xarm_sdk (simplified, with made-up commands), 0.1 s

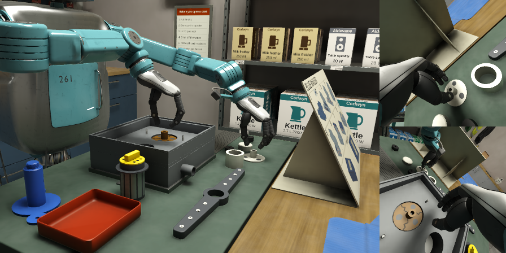R 485 -13 133, 0 0 -100, 98 22 0, 29, tips 15 25 125, 24 69 125, 6 69 125. L 678 185 51, 0 0 -100, -100 0 0, 29, tips 15 -25 125, 24 -68 125, 7 -69 125. Base. Camera 932 -725 348, -45 85 -26, 88 47 3
right.set_servo_cartesian([484.5, -13.4, 133.0, -179.8, 0.2, 102.6])
right.set_gripper_position(259)
right.move_thumb(14.9, 24.8, 124.6)
right.move_index(23.7, 69.2, 125.3)
right.move_middle(6.5, 69.0, 125.1)
left.set_servo_cartesian([677.6, 185.3, 51.2, 179.8, 0.1, -89.8])
left.set_gripper_position(256)
left.move_thumb(15.4, -24.7, 124.6)
left.move_index(23.9, -68.5, 125.2)
left.move_middle(6.6, -68.7, 125.0)
base.move(0.0, 0.0, 0.0)

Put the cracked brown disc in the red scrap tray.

right.set_servo_cartesian([458.2, 24.7, 116.0, -180.0, -0.2, 100.6])
right.set_gripper_position(260)
right.move_thumb(14.7, 24.5, 124.7)
right.move_index(23.6, 69.1, 125.3)
right.move_middle(6.5, 68.9, 125.2)
left.set_servo_cartesian([677.5, 185.3, 51.2, 179.8, 0.0, -89.8])
left.set_gripper_position(260)
left.move_thumb(15.5, -24.3, 124.6)
left.move_middle(6.6, -68.9, 125.1)
base.move(0.0, 0.1, 0.0)
